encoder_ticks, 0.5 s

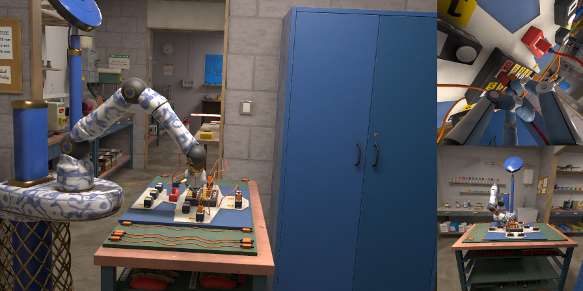R joints -3 42 8 98 44 62 -137, 470 233 96, -29 64 -71, -34 63 70, 14, tips 0 27 100, 8 5 141, -8 5 141. Torso joints 573. Base. Camera 1150 -1338 555, -34 93 -15, 93 35 4
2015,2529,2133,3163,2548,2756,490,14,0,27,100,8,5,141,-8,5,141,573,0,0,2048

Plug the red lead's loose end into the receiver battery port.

2015,2537,2133,3162,2547,2750,488,0,0,27,100,-4,-2,134,5,-1,134,572,0,0,2048
